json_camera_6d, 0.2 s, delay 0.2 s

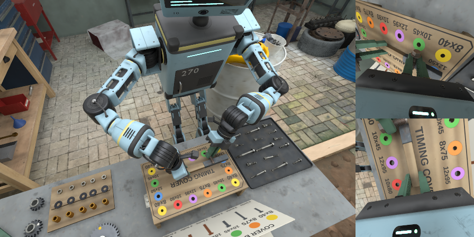R 34 217 734, 39 49 78, 34 71 -61, 21. L 140 159 769, -37 79 49, 85 7 53, 11. Base. Camera 838, -2 -64 -77
{"right": {"position": [0.034, 0.217, 0.734], "rotation": [0.858, -0.502, -0.112, 0.338, 0.714, -0.613], "gripper": 0.021}, "left": {"position": [0.140, 0.159, 0.769], "rotation": [-0.381, -0.613, 0.692, 0.848, 0.066, 0.526], "gripper": 0.011}, "base": [0.000, 0.000, 0.000]}

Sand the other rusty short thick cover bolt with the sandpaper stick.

{"right": {"position": [0.034, 0.218, 0.734], "rotation": [0.859, -0.500, -0.110, 0.337, 0.714, -0.614], "gripper": 0.000}, "left": {"position": [0.170, 0.153, 0.778], "rotation": [-0.383, -0.620, 0.685, 0.848, 0.059, 0.527], "gripper": 0.000}, "base": [0.000, 0.000, 0.000]}
